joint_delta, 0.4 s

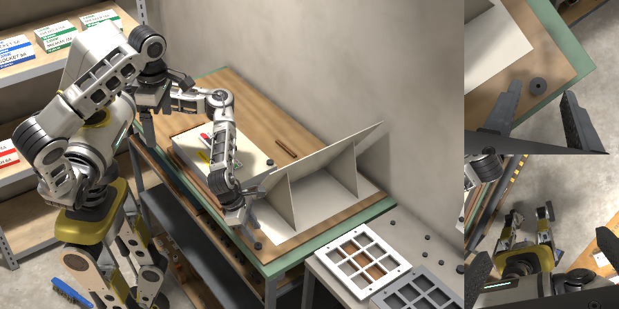R joints 169 27 -123 80 -27 114 -134, 298 -167 533, 0 0 -100, 0 -100 0, 110. L joints 86 3 -99 84 61 -78 83, 498 -61 84, 44 0 -90, -6 -100 -3, 42. Torso joints 468. Base. Camera 664 -1083 1281, -16 74 -66, 98 19 -3

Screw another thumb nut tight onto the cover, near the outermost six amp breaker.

R500501500503500498501500 L491497492474495523514500 T501 B500500500
